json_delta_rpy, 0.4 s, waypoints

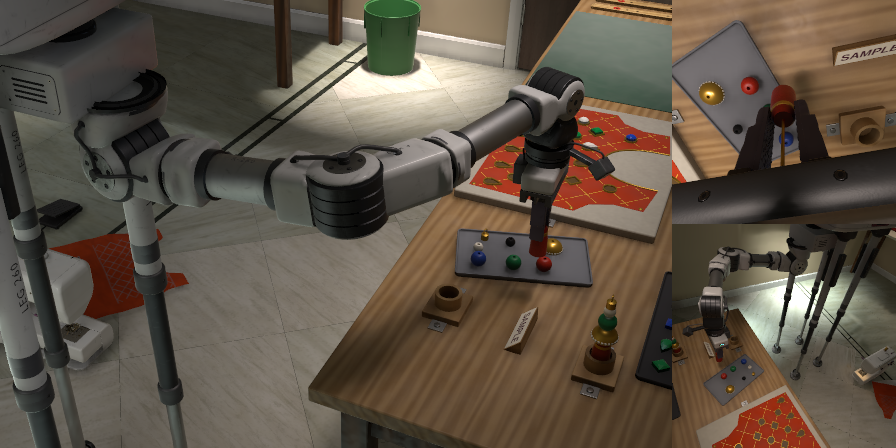R 776 283 116, 3 0 -100, 0 -100 0, 21. Camera 977 -890 907, -35 75 -56, 91 42 0

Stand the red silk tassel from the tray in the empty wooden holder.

{"arm": {"position": {"x": -89.8, "y": -93.3, "z": 5.4}, "rotation": {"roll": -0.1, "pitch": 0.6, "yaw": 0.0}, "grip": 0.14}}
